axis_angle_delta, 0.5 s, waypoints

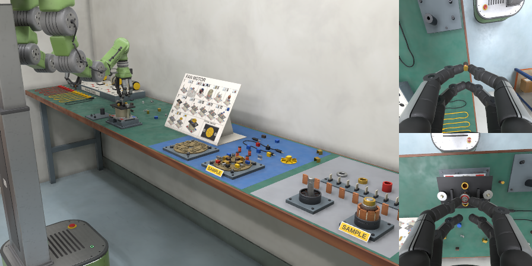R 494 82 159, 0 0 -100, 0 100 0, 11, tips 19 -14 146, 18 13 147, -18 14 147, -18 -13 147. L 371 461 176, 0 -1 -100, -99 14 0, 4, tips 19 10 146, 18 -10 146, -18 -4 145, -18 6 145. Base. Camera -548 -1906 641, 58 75 -30, 79 -62 -2

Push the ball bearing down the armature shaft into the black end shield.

right position: 0.0 -0.1 -0.5; gripper: 1.2; thumb: 0.0 -0.1 0.0; index: 0.0 0.1 0.0; middle: 0.0 0.1 0.0; ring: 0.0 -0.1 0.0
left position: 0.0 0.0 -0.1; gripper: 0.0; thumb: 0.0 -1.4 -0.6; index: 0.0 1.9 -0.9; middle: 0.0 1.6 -0.8; ring: 0.0 -1.7 -0.9
base: 0.0 0.0 0.0
